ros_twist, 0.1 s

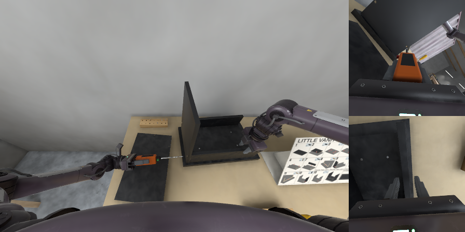R 397 -369 924, 0 0 -100, -100 -9 0, 36. L 355 144 869, 9 -100 0, -64 -6 77, 42. Base. Head 0 50. Camera 132 0 1505, 64 0 -77, 0 -100 0

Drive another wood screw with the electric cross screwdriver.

right_twist: {linear: {x: 0.000, y: 0.000, z: 0.000}, angular: {x: 0.00, y: 0.00, z: 0.00}}
right_gripper: {position: 0.036}
left_twist: {linear: {x: 0.000, y: 0.000, z: 0.000}, angular: {x: 0.00, y: 0.00, z: 0.00}}
left_gripper: {position: 0.032}
cmd_vel: {linear: {x: 0.000, y: 0.000}, angular: {z: 0.00}}
head: {pan: 0.00, tilt: 0.00}
